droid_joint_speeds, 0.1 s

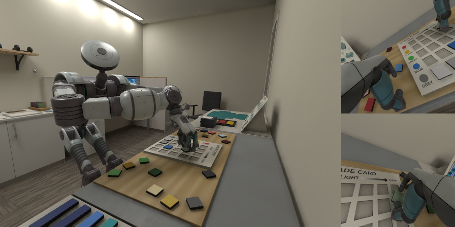R joints 120 27 -83 89 -133 92 -94, 891 -61 51, 0 0 -100, 89 -45 0, 19, tips 25 30 134, 26 84 135, 8 56 79. L joints 119 58 -83 125 54 -85 78, 697 208 51, -5 -1 -100, -98 -19 5, 27, tips 24 -25 134, 25 -91 135, 9 -54 93. Torso joints 283. Base. Camera 1230 -721 368, -54 82 -19, 83 55 3

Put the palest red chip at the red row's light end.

[0.02, -0.07, -0.02, 0.19, 0.07, -0.12, -0.30, 0.96, 0.000, 0.000, 0.000, 0.000, 0.000, 0.000, 0.000, 0.000, 0.000, -0.02, 0.35, 0.01, -0.12, 0.03, 0.26, -0.32, 0.77, 0.000, 0.000, 0.000, 0.000, 0.000, 0.000, 0.000, 0.000, 0.000, -0.001, 0.000, 0.000, 0.00]
